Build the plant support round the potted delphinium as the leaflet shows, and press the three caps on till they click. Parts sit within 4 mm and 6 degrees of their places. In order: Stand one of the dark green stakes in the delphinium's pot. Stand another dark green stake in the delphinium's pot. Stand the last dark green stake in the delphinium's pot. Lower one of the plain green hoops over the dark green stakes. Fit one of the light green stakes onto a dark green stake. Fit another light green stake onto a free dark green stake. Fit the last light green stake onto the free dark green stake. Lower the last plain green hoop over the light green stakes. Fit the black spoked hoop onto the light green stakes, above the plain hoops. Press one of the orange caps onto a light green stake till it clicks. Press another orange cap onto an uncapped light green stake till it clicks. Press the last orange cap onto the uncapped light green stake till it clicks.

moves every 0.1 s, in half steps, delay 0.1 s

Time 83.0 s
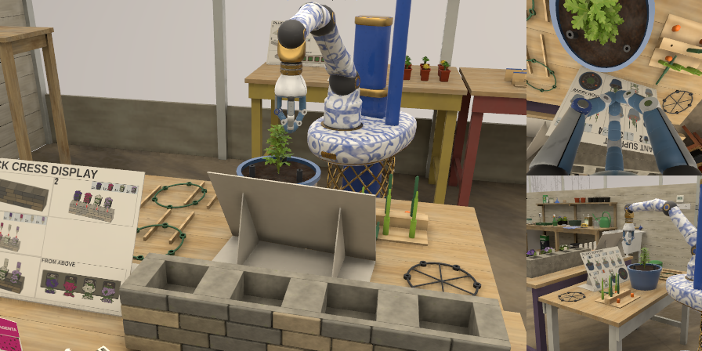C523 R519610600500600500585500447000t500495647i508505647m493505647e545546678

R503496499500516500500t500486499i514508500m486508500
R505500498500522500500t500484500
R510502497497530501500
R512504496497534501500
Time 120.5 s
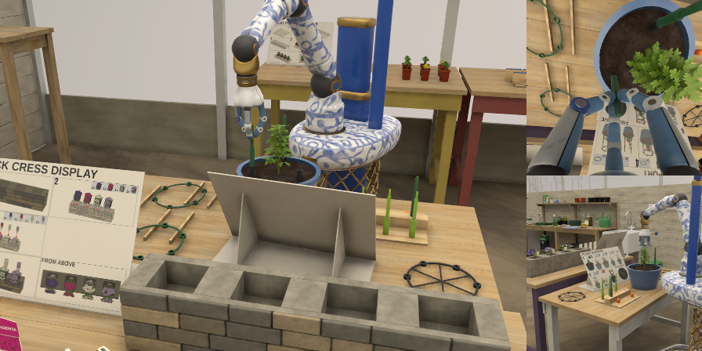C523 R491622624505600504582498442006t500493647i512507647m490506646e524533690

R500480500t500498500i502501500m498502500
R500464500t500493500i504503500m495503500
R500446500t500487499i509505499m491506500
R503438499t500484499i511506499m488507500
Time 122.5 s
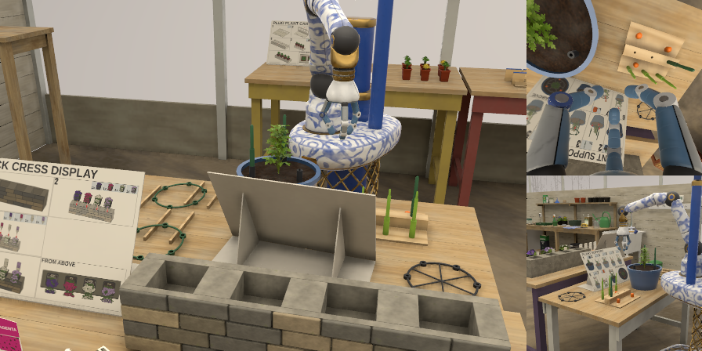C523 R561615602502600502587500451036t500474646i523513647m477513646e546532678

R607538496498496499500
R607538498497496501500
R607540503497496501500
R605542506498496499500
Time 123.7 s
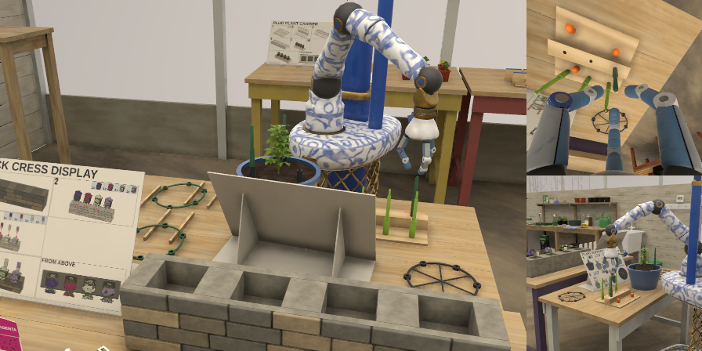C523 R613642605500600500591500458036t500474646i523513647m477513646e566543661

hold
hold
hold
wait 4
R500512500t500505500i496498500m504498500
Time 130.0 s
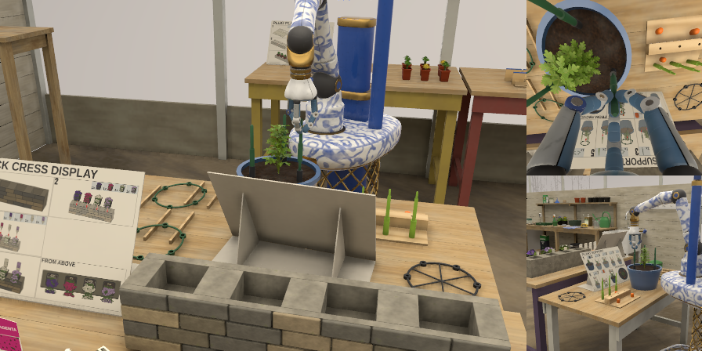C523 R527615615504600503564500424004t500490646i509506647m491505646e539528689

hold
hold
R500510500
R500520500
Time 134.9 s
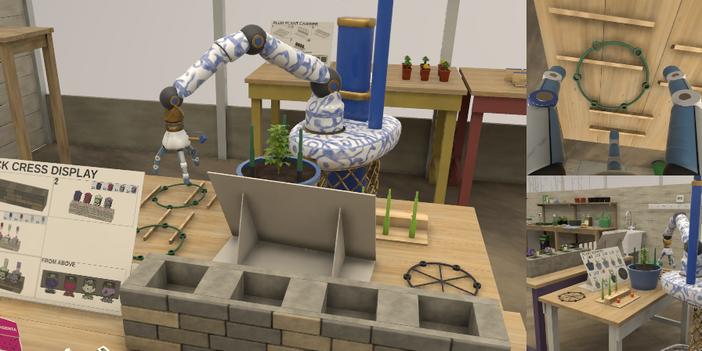C523 R430670660504600504439506421142t500418647i571541647m429541646e490564687

R495556511
R498540504
R499522502
hold
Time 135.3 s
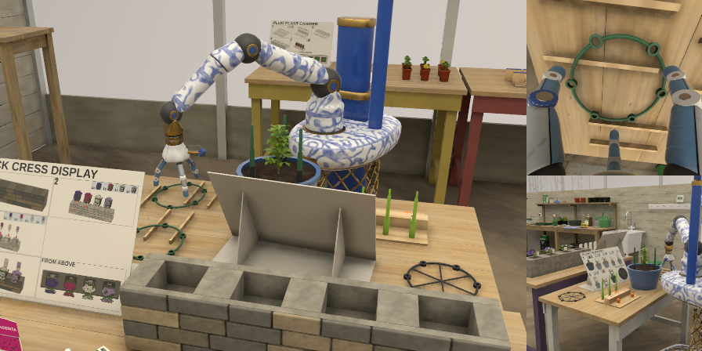C523 R430680661504600505438506421142t500418647i571541647m429541646e487569687

hold
hold
Rt500498499i501501499m499501500
Rt500491495i508504496m492504496
Rt500481488i516509489m484509490
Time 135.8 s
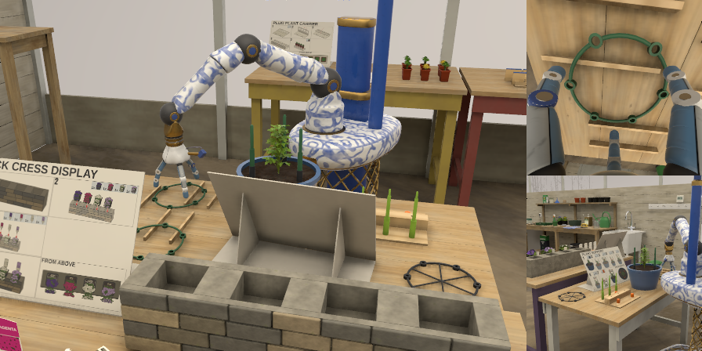C523 R429680661504600504438506421142t500417646i572541646m428542646e487569687

Rt500476483i521512485m479512485
Rt500481484i518511485m482511485
Rt500490490
Rt500497496i505503495m495503495
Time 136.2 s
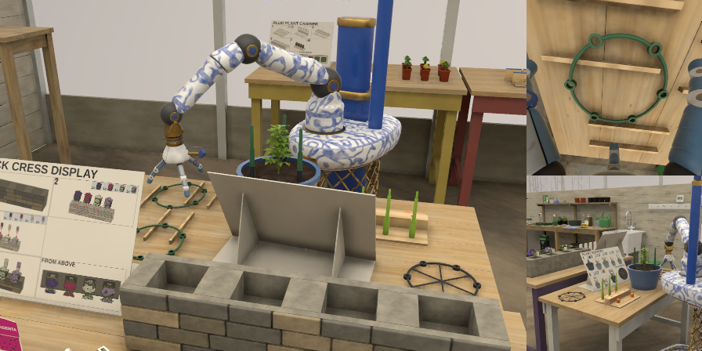C523 R430680661504600504438506421142t500392628i594554630m406554630e487569687

hold
hold
R500508496t500505505i495497504m505497504
R499518493503500499500
R497522490t500505504i496498503
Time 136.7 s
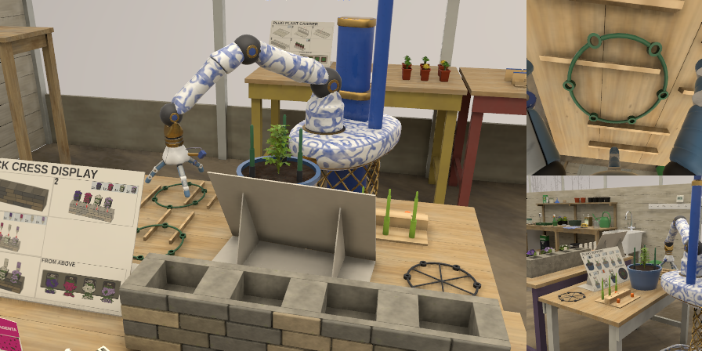C523 R429681661504600505438507421142t500395631i592553632m408553631e487571686

R497522492503500499500t500504503i496498502m504497503
R499528497i500500499m501499501
R500536500t500506504i496497503m505497504
R501534503t500501500i499499500m501500500
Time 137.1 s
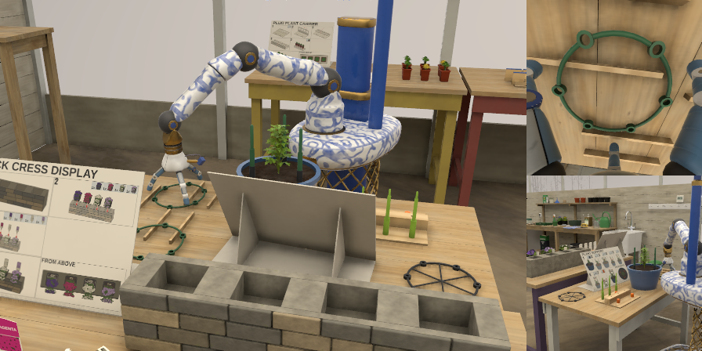C523 R429687660505600506438508422142t500399634i589552633m411551634e485576684

R501526503t500504502i494496504m506497503
R502518501t500503502i494497504m508496506
hold
hold
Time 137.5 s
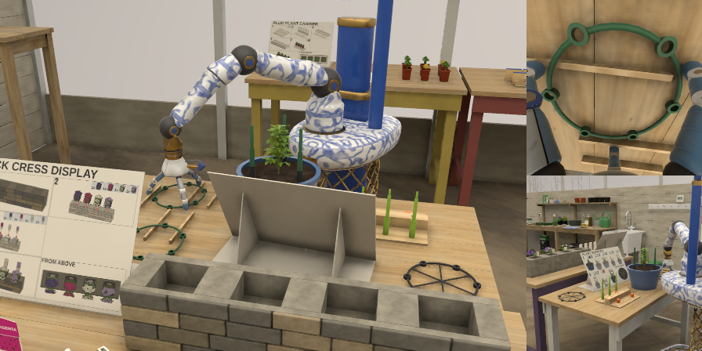C523 R428690660504600507438507422142t500401634i585549636m409552632e485578684

hold
R507496499496500498500
R507488499496500500500
R505488498
hold
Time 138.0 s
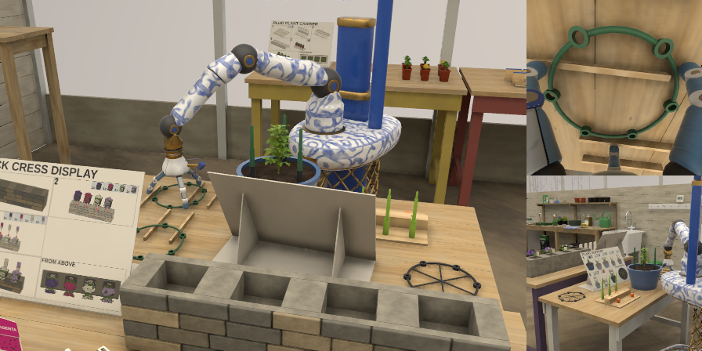C523 R429689660504600505438506422142t500403636i582548638m409552632e486576685

Rt500502501i498498501m509495506
Rt500503502i497498502m510495506
Rt500504502i496497502m511494506
Rt500504503i495497503m511494507
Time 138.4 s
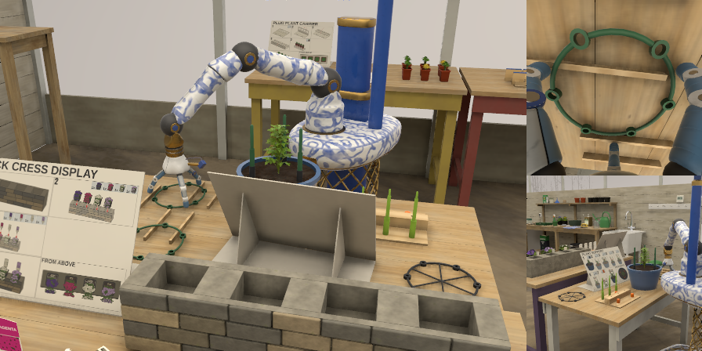C523 R429688660503600505438506422142t500405637i581547639m411551634e486575685

Rt500502501i498499501m508496505
R502502501
Rt500502501i499499501m507496505
R502498501
R502494501
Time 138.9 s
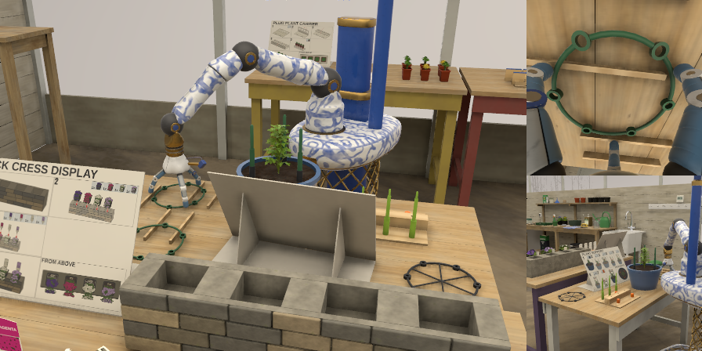C523 R429688660503600505438505422142t500407639i579546640m414549635e486575684

R502490501t500502501i498498501m507496504
R502484501t500502501i497498501m507496504
R500480500t500503502i496498502m506497504
R500484500t500503502i496498502m505497503
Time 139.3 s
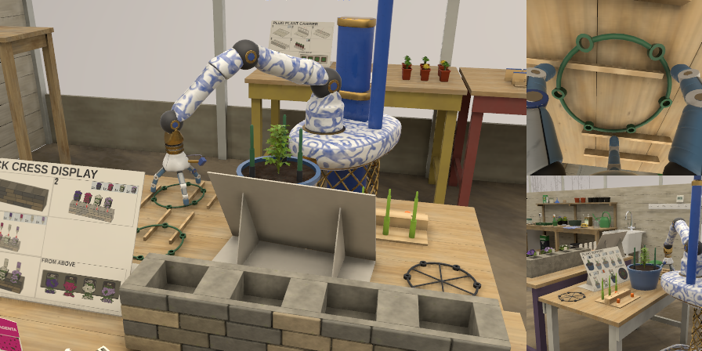C523 R429685660503600505438506422142t500410640i576544641m422545641e486573685

Rt500503502i497498502m504498502
Rt500499501i504502499m498502500
Rt500501502i500500502m498501501
Rt500502502i495497504m500500502
Rt500505503i499500501
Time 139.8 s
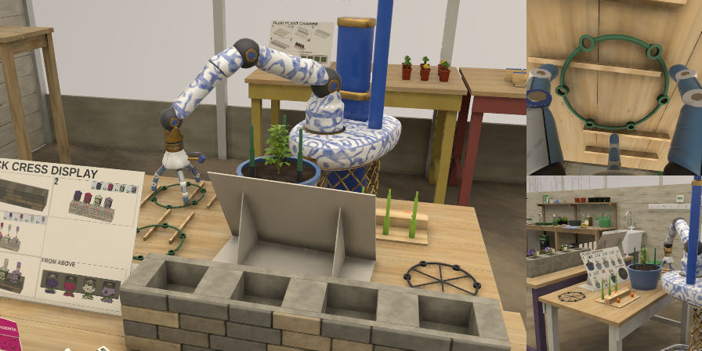C523 R429684660504600505438506422142t500411642i577544642m423545642e487573685

Rt500505503i498499502m505497503
Rt500504502i497498502m505497503
Rt500494496i505503497m497502497
R500498500t500487492i510506493m490506493
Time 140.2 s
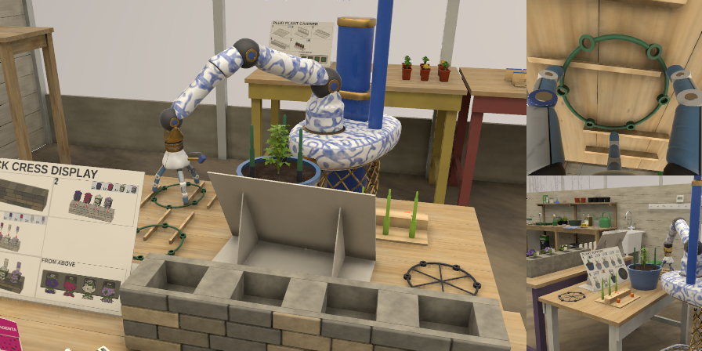C523 R429684660504600505438506422142t500417646i572542645m427542645e487573685

Rt500482488i516509488m485509488
R500496500t500482486i517510487m482510487
R500492500t500486488i514508489m486508489
R498478499
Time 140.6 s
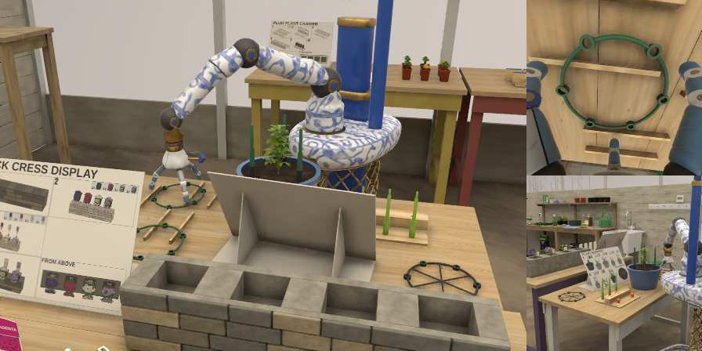C523 R429683660504600505438506422142t500399634i586550636m414550636e487572685

R496470498t500497497
R498478499
hold
hold
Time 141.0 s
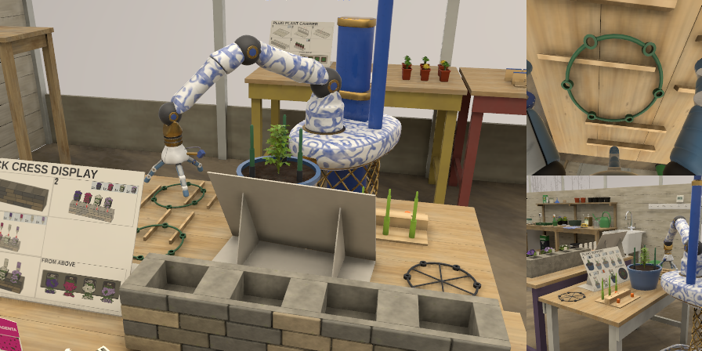C523 R429679660504600505438506422142t500391627i594554630m406554630e488570686

hold
hold
R498512499t500504503i497498502m503498502
R498522499501500498500t500505505i495497504m505497504
R497528501t500505505
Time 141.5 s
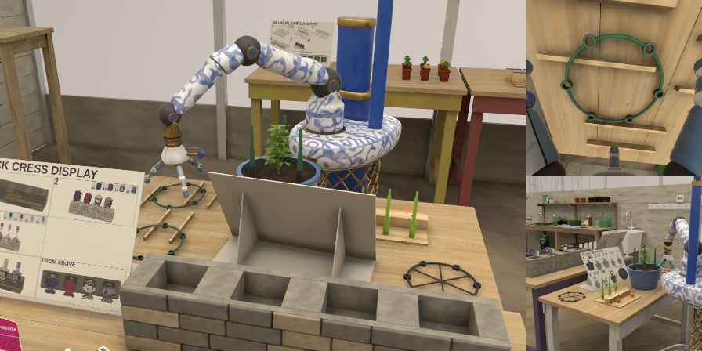C523 R429680659504600505438506422142t500393628i592553631m408553631e487571686

R497528501503498499500t500502502i499499501m501499501
R499530502t500503501i495497503m505497503
R502536501t500503502i499499501m501499501
R501534503t500503502i499500501m501500501
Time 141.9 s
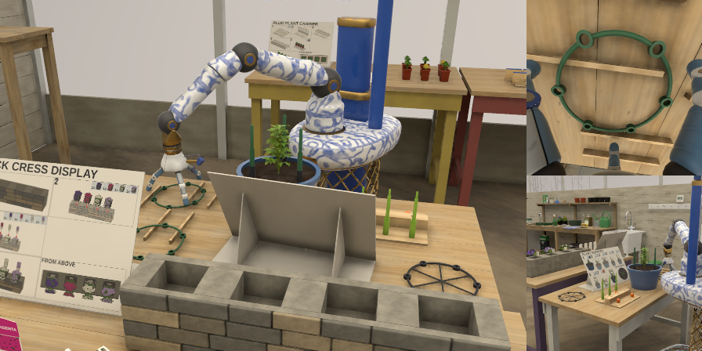C523 R428687660505600506439508421142t500398632i588551634m412551634e486576684

R501528503t500505504i496498503m504498503
R502516501
hold
hold
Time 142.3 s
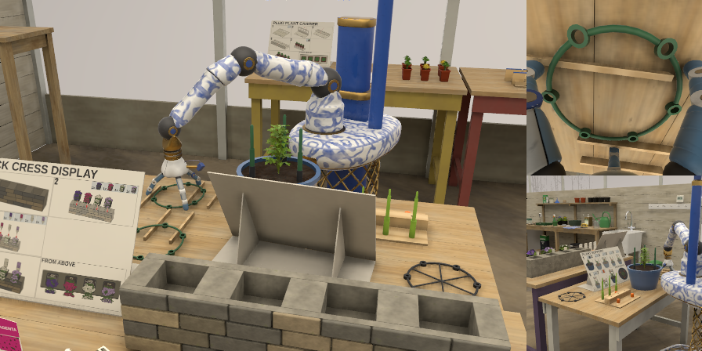C523 R428690660505600507439508421142t500400634i587550635m409552632e485579684

hold
R503498499497500501500
R503488499
R503490499497500501500
R503494499497500501500t500505503i496498502m509495506
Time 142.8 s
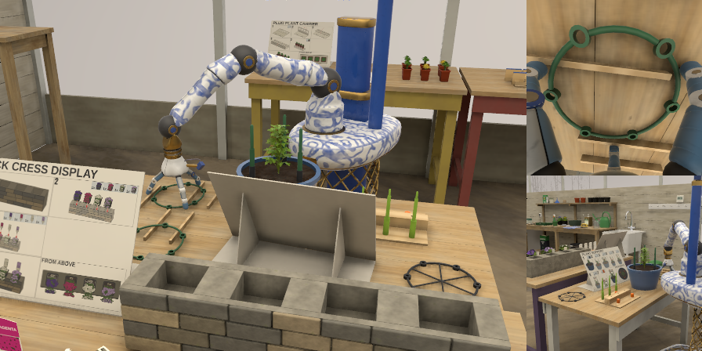C523 R428689660504600506439507421142t500403636i584549637m410551633e485577685

Rt500505503i495497503m510494507
Rt500505503i494497503m511494507
Rt500505503i495497503m512494507
Ri496497502
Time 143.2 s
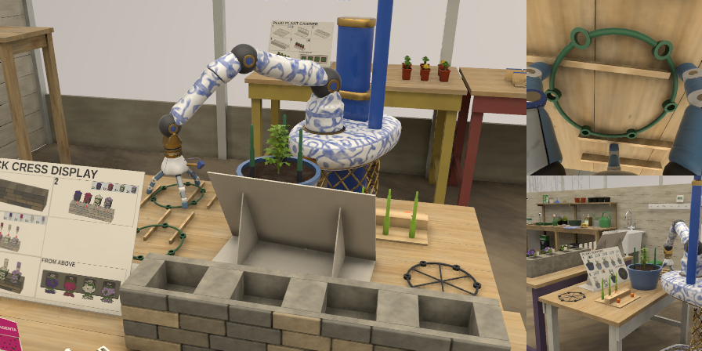C523 R428689660504600505439506421142t500405638i581548639m411551634e485577685

Ri497497502
hold
R504498500m510494507
R504496500
R504490500i498496502
R505484498m510493507
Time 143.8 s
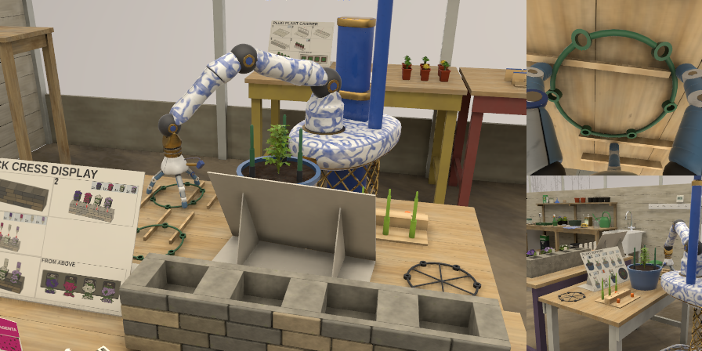C523 R428689660504600505439506421142t500406639i580548639m412551634e485577685

R505480498t500501500i500498500m508495505
R502480501t500502502i497499502m508496505
Rt500503502i496499502m506498503
R500494500t500504503i495498503m505498503
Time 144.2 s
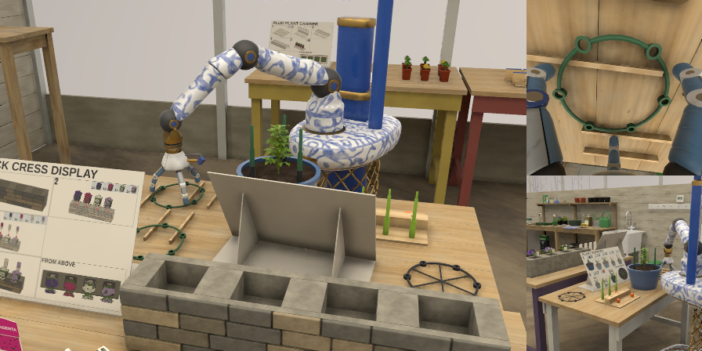C523 R429684660504600505439506421142t500410641i578545641m422545641e486573685

Rt500498500i503502499m497502499
Rt500501502i502501501m499501501
Rt500502502i501501501m499500501
Rt500506503i497498502m503498502
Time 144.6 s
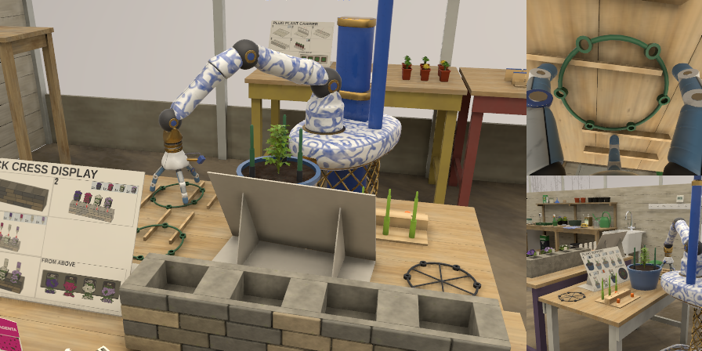C523 R429684660504600505439506421142t500410643i579546641m421546641e486573685

Rt500506503i494497504m505497503
Ri494497503m505497503
Rt500493495i504502497m496502497
R500498500t500486491i510506492m489506492
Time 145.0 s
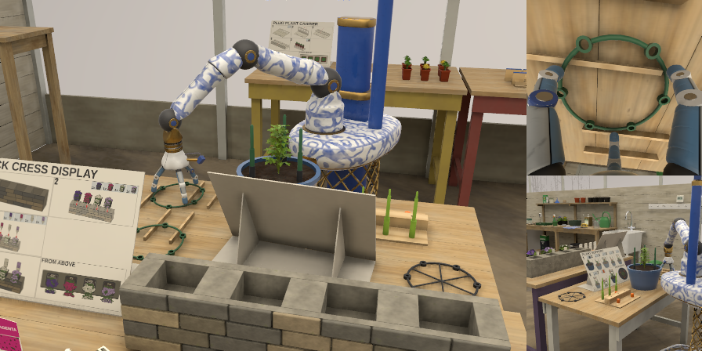C523 R429684660504600505439506421142t500417646i574543645m426543644e486574685

R500496500t500481486i516509488m484509488
R500496500t500481486i518510487m482510487
R500490500
R499476497
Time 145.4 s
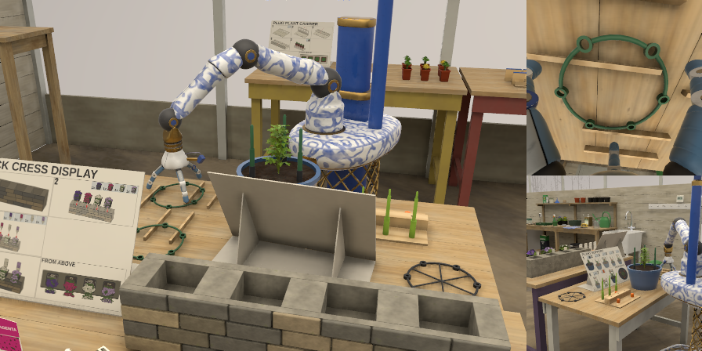C523 R428683660504600505439506421142t500393629i593554631m406554631e486573685

R499466497t500498498
R499476497
hold
hold
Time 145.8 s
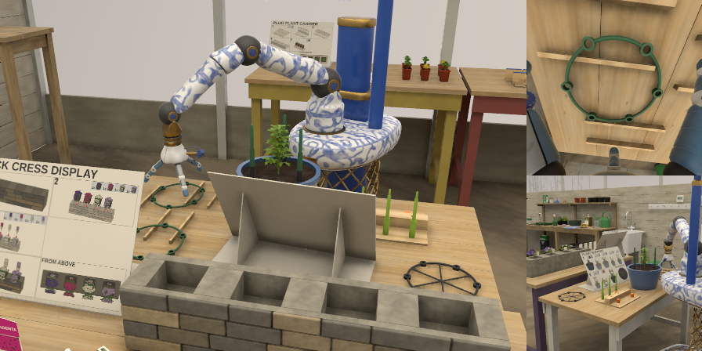C523 R428679659504600505439506421142t500391627i596555629m404555629e487570686

hold
hold
R497510501500498500500t500504503i496498503m504498503
R497522503501496498500t500505504i495497503m505497503
R497528503503496499500
